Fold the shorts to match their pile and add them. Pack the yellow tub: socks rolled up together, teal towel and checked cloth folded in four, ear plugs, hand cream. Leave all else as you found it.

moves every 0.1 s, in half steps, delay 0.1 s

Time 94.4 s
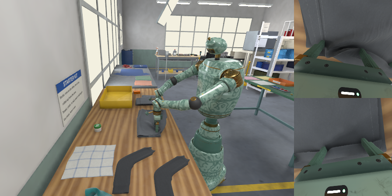C521 R534674599500600500518500598110e573604658 L526674536500600500496500600110e588601502

hold
R507498502 L510500502
R515498502 L518500502
R520498504 L522500504
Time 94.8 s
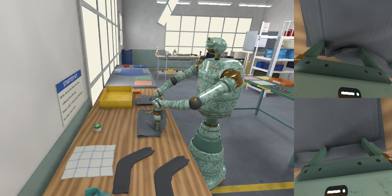C521 R534674599500600500518500598110e573604658 L527674536500600500496500600110e588602501

R520500504 L522498504
R521500502 L522498504501498499500
R521500502 L524500502
R522498504 L524500502
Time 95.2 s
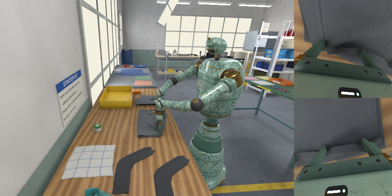C521 R538674599500600500518500598110e575605661 L531674537500600500496500600110e590603497

R524498502 L525500504
R524498502 L525498504
R524498505 L525498504
R525500504 L525498504
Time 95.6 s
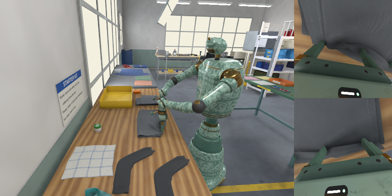C521 R543674600500600500518500598110e576605663 L536674537500600500496500600110e592604494

R527500503 L525498504
R527498503 L525498504
R524498502 L524500502
R522498504 L522500504
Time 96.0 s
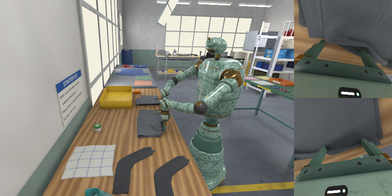C521 R549674601500600500518500598110e577606666 L542673538500600500495500600110e595605490

R522498504 L520498504
R521498502 L518498502
R521500502 L518498502
R521500502 L517498504
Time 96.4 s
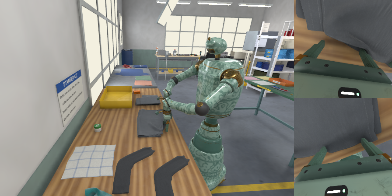C521 R553673601500600500518500598110e579606668 L546673539500600500495500600110e596606488

R520498504 L517498504
R513498502
hold
hold
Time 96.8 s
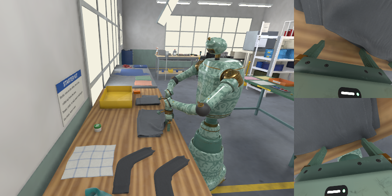C521 R557673602500600500518500598110e580606670 L549673540500600500496500600110e597606487

hold
R500474500 L501474501500500500488
R500448500500498500500 L500450500500500500476
R503438500 L500440497
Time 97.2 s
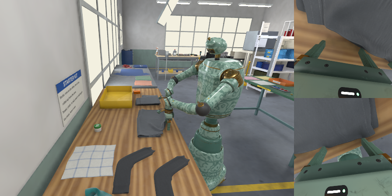C521 R557670602500600500517500598110e579605670 L549669540500600500495500600090e597605486

R503436500501496501500 L501438499500500500492
R498432504501492501500 L499434496
R497430508500488503500 L498430491500500503492
R498428513501486504500 L495428486
